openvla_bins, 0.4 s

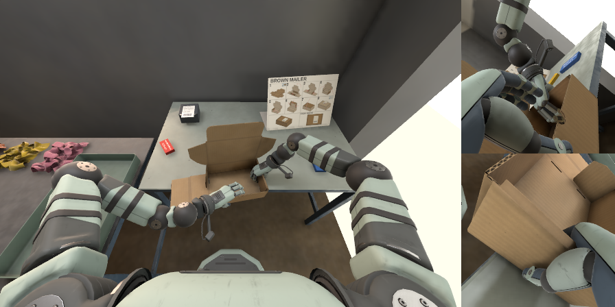R 141 130 743, 8 68 73, -99 10 2, 4, tips 11 36 104, 17 52 104, 3 54 104, -10 56 102. L 17 170 588, 43 27 86, -70 70 13, 62, tips 13 -2 104, 18 -76 106, 3 -76 105, -11 -77 102. Base. Head 0 52. Camera 1465, 0 -61 -79

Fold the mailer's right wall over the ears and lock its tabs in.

128 128 128 128 128 128 0 128 128 128 128 128 128 128 128 128 128 128 128 128 141 149 127 126 129 196 128 128 128 128 128 128 128 128 128 128 128 128 128 128 128 128 128
